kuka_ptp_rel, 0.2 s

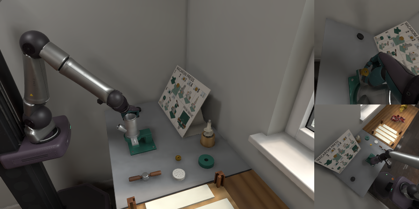R joints 27 21 11 114 49 43 -107, 471 -14 101, 0 0 -100, 60 80 0, 11, tips 11 28 124, 17 64 126, 6 45 69, -9 41 63, -22 40 57. Torso joints 613. Base. Camera 403 -882 700, 22 84 -50, 96 -28 -5

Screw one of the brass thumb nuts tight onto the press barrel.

PTP_REL {A1 0.03, A2 -0.05, A3 0.01, A4 0.05, A5 0.02, A6 0.01, A7 -0.03}
GRIP(10.5)
SET_thumb({thumb_x -2.8, thumb_y -16.5, thumb_z 4.1})
SET_index({index_x -2.7, index_y 16.3, index_z 4.1})
